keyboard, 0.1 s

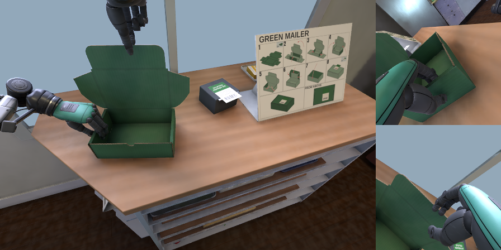R -140 166 426, -3 99 14, -25 -15 96, 27, tips 15 26 124, 24 68 125, 6 68 126, -10 40 66, -22 39 60. L -287 432 365, 28 96 3, -96 28 3, 4, tips 17 -39 124, 23 -58 124, 9 -57 124, -10 -44 56, -22 -41 51. Base. Head 0 42. Camera 476, 0 72 69, 100 0 0

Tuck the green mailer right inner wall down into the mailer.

R> a5 r6 w12 k1 e2 x1 L> x4
